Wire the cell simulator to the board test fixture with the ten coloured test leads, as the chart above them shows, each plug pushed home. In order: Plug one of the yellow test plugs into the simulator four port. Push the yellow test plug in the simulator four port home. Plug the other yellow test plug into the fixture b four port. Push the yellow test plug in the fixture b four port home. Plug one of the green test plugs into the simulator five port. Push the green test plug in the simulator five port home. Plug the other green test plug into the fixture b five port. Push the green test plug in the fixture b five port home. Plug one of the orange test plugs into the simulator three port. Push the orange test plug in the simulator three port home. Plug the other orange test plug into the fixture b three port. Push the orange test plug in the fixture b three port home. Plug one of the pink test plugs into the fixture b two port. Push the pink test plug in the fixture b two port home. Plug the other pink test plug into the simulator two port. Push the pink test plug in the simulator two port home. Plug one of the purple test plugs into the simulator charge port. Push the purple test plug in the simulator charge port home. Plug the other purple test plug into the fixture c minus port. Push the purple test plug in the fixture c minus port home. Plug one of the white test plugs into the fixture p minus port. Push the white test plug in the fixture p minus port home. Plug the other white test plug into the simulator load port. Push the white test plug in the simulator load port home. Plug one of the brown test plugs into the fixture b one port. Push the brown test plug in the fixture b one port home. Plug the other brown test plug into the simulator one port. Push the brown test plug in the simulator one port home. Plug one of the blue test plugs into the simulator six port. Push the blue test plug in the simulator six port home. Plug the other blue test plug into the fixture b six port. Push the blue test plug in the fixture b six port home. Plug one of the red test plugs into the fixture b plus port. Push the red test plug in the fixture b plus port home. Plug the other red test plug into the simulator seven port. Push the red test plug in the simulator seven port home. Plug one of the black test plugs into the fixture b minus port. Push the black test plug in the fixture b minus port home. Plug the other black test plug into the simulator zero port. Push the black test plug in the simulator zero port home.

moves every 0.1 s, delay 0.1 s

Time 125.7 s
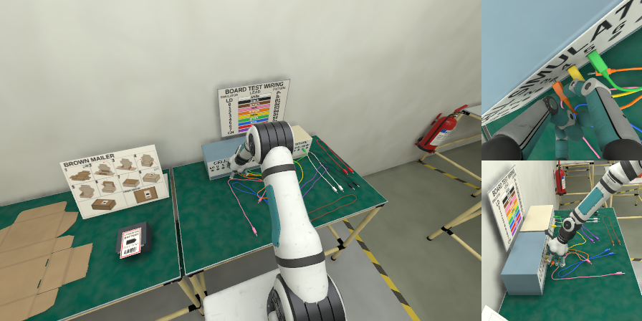C543 R490699447479585548524552418039t500528600i511500643m516522609r484522608l489501643e519574346

R501499499
hold
Ri505498500l494498500
Ri506498500
Rl494498500
Ri506499500l494498500
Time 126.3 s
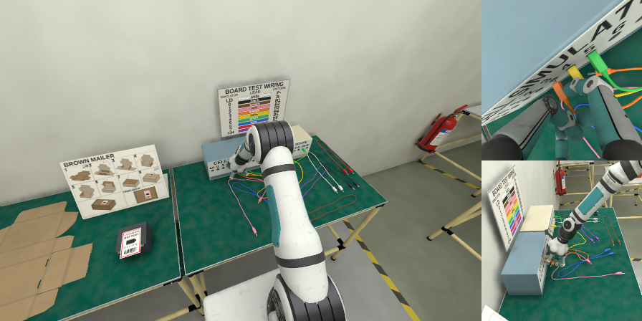C543 R490699447479585548524552418039t500528599i514499642m516522609r484522608l484499642e519574345

Ri506499500l494498500
Ri507500499l496499499
Ri507500499
Ri507501500l500500499
Ri510500502
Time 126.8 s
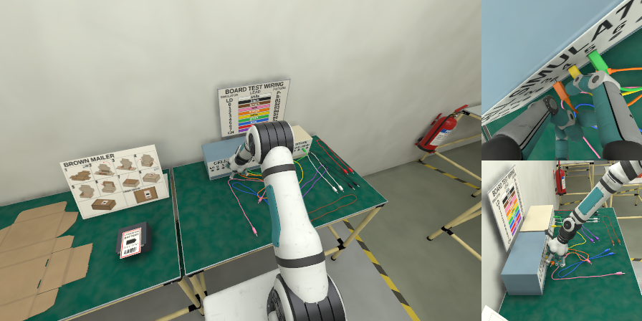C543 R490699447479585548524552418039t500528599i518498639m516522609r484522608l479498641e519574345

Ri512499505
Ri510499505
Ri507500504
Ri505500504
R502501500i503501503
R503501496499499500500i501501503
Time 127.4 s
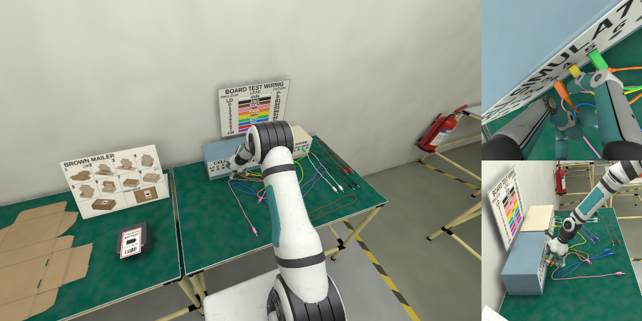C543 R490699447480585548524552418039t500528600i520497640m516522609r484522608l479498641e519574346

R504502493
R505502491498499500500i504502503
R504502491498498500500i507503503
R502500494i505501503l501499501
Ri504500502
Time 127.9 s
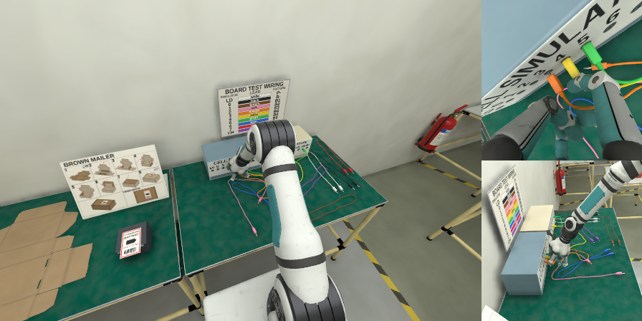C543 R491700443479586546527550418039t500528599i522498643m516522609r484522608l479498641e519573345

Ri501498501
Ri499496500
Ri495495501l507499500
R501499500i492497500
Ri493500500l507500500
Ri491503497l508502498
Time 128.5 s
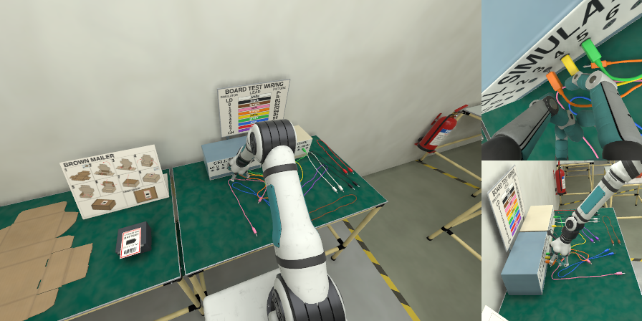C543 R491700443479586546526550418039t500528600i517494644m516522609r484522608l485496642e519573345

R501499499i490504495l508502497
Ri490504495l509503496
Ri490503495l509502496
Ri490503494
Rl510501495
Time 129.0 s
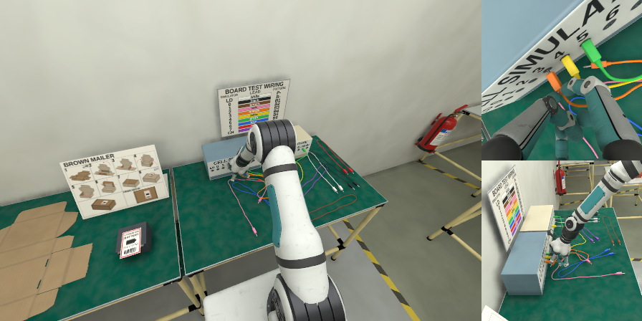C543 R491700443479586546526550418039t500528599i511497643m516522609r484522608l490498642e519573345

hold
hold
R500499501
R499498504
R498498507
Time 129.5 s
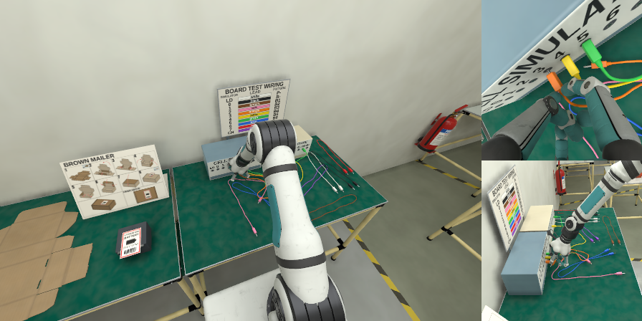C543 R491700444479586546527550418039t500528600i511499642m516522609r484522608l491500642e519573345

R498498510
R498498510
R497498510i490496495l509495496
R497497509i491494496l509492497
R498497509
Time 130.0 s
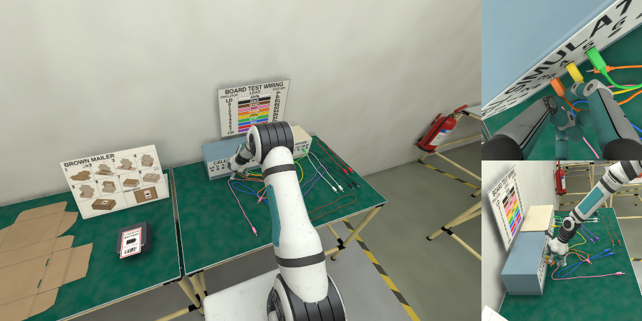C543 R490699447479587545527549417039t500528599i511506640m516522609r484522608l491506641e519575347

R498497508i491492497
R498497507
hold
R499499506
R499500506
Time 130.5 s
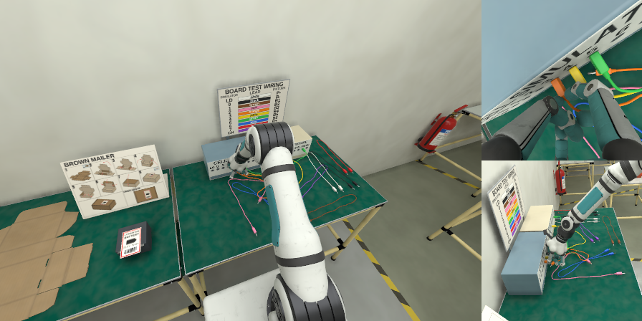C543 R490699448479587545527549417039t500528599i511505640m516522609r484522608l491506641e518576347

R499501506
R500501502
R502500498
R503500495
R503499494
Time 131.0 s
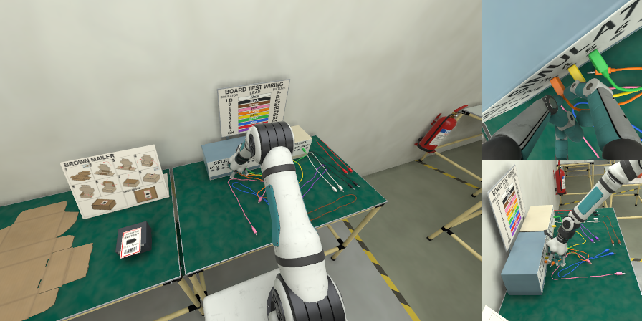C543 R490699447479587545527550417039t500528600i511501642m516522609r484522608l491502642e519574346

hold
R502499498
hold
hold
Ri499499498l502499498
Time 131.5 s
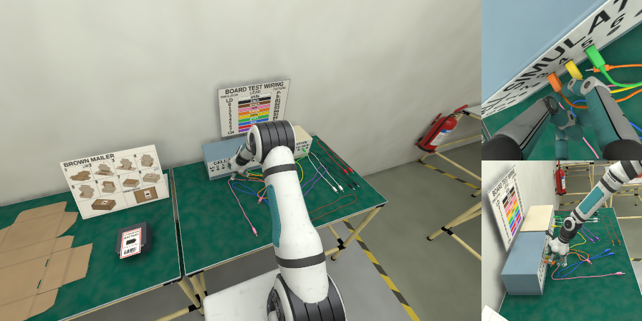C543 R491699445479586546527550418039t500528599i510498642m516522609r484522608l491498643e519574345

R501498499i506498500l494498500
hold
R501499499i506498500l494498500
Ri507498501l494498500
Ri504498503l495498502
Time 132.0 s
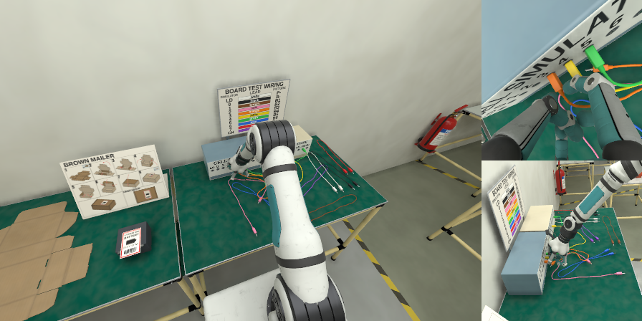C543 R491699445479586546526550418039t500528600i516496641m516522609r484522608l485496642e519574345

Rl497498502
Ri501499503l499499502
Ri502498503l501500501
Ri503497503
Ri505497504
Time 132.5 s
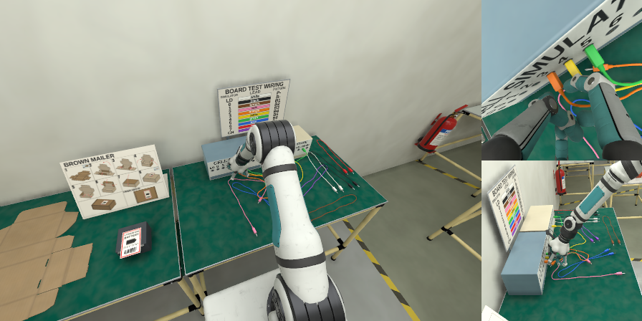C543 R491699445479586546526550418039t500528599i516495644m516522609r484522608l481495645e519573345

Ri508496504
Ri510496504
R501498499i510496503
R502496497i509497502
R505490492i508498501
R508486487i505501499
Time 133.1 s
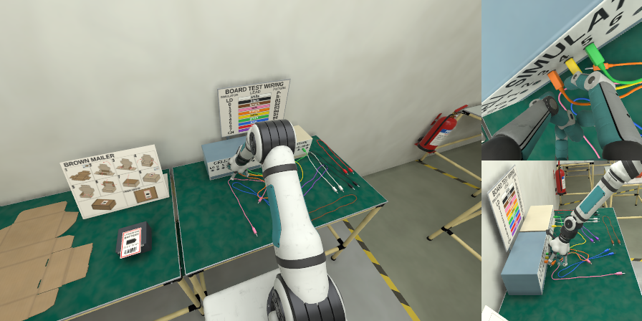C543 R491698444479586546527550418039t500528600i522492646m516522609r484522608l482495645e520571343

R513485487500498499500i498502499
R520488492500495498500i494502500l500500501
R532498505500491497500i494501501
R543508516500486497500i495501501
R550513522502484497500t500500501l501500501
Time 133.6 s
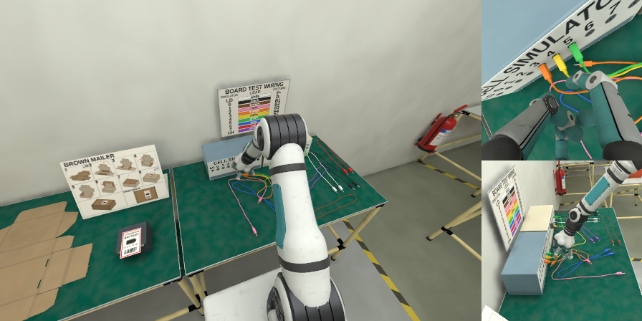C543 R503694443477587544537549421039t500528599i520494646m516522609r484522608l482495646e527569344

R550513522503483497500i498500500
R542513517504486498500
R531515512504490499500t500500499
R517517506503494499500
R507517502
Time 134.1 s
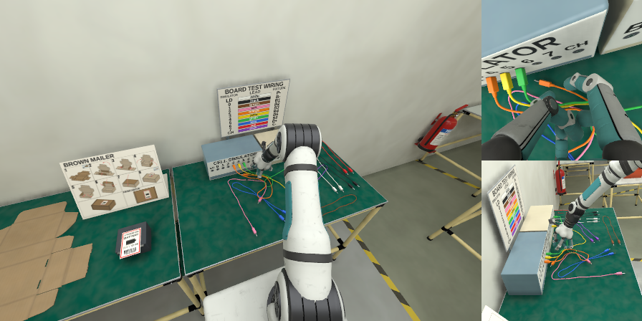C543 R524702452470586542557551436039t500528600i518494646m516522609r484522608l483495647e538581351

R502512500t500500501
R501506498
R500501498
hold
hold
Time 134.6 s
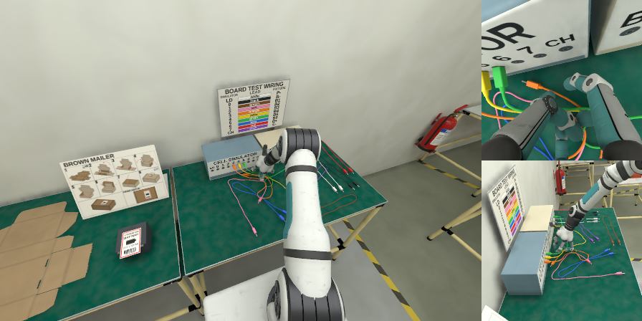C543 R525707452470586542558552437039t500528601i518494646m516522609r484522608l483495647e539583352

hold
Rt500500499
R500499499
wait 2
R500502499
R500506499
R500512499
R499516499
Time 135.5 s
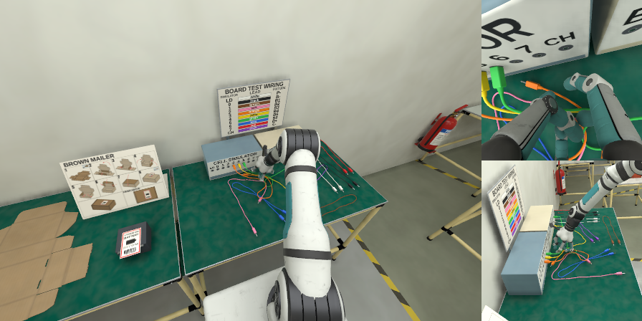C543 R524709452470586542557552436039t500528600i518494646m516522609r484522608l483495647e539585353

R496514498
R492508497
R485503495
R480500494
R481499495
